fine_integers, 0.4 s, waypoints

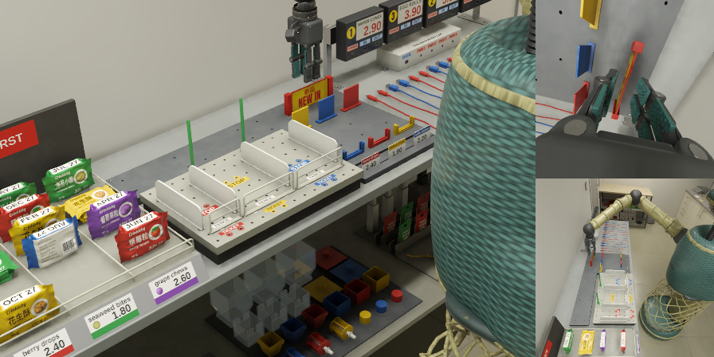R 835 -252 75, -1 1 -100, 100 -4 -1, 32. Camera -570 1155 975, 64 -57 -52, -68 -73 -4
83517,-25223,7523,-22568,-21717,-8,3183

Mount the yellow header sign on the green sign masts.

83877,-26408,5065,-22621,-21754,13,3183
